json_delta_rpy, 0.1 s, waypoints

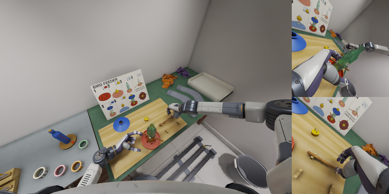R 549 -204 78, 0 0 -100, 83 55 0, 20, tips 15 29 125, 24 65 126, 6 65 125, -10 40 66, -22 39 59. L 336 36 113, -8 -99 -10, -100 8 1, 78, tips 16 0 125, 24 -93 125, 7 -93 125, -10 -40 66, -22 -39 59. Base. Head -1 47. Camera 130 -1 733, 68 -1 -73, -1 -100 0

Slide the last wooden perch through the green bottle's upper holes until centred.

{"right": {"position": {"x": 0.0, "y": -1.1, "z": -16.7}, "rotation": {"roll": 0.1, "pitch": -0.1, "yaw": -0.3}, "thumb": {"thumb_x": 0.1, "thumb_y": -0.1, "thumb_z": 0.0}, "index": {"index_x": 0.0, "index_y": 0.5, "index_z": 0.0}, "middle": {"middle_x": -0.1, "middle_y": 0.1, "middle_z": 0.4}, "ring": {"ring_x": 0.0, "ring_y": 0.0, "ring_z": 0.1}, "little": {"little_x": 0.2, "little_y": 0.0, "little_z": -0.8}}, "left": {"position": {"x": 0.8, "y": -0.2, "z": 0.3}, "thumb": {"thumb_x": -0.1, "thumb_y": -0.1, "thumb_z": 0.0}, "index": {"index_x": 0.5, "index_y": 0.6, "index_z": 0.0}, "middle": {"middle_x": 0.0, "middle_y": 0.5, "middle_z": 0.0}, "ring": {"ring_x": 0.0, "ring_y": 0.1, "ring_z": -0.2}, "little": {"little_x": 0.6, "little_y": 0.0, "little_z": -0.5}}, "base": {"forward": 0.2, "left": -0.2, "turn_left": 0.1}, "head": {"pan": 0.1, "tilt": 0.0}}
